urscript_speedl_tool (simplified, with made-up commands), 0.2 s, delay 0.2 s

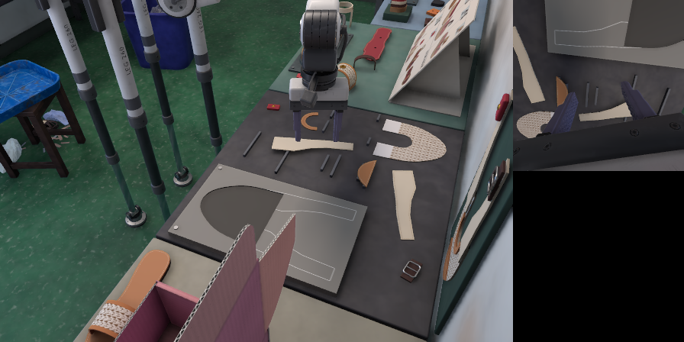R 98 560 683, 1 100 -9, -100 2 9, 67. Base. Camera 1485, -4 69 72, 100 5 0

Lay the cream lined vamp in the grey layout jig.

speedl(in_tool([-0.048, -0.127, 0.043, 0.04, -0.04, -0.71]), a=5)
rq_move(99)
set_base([0.000, 0.000, 0.00])
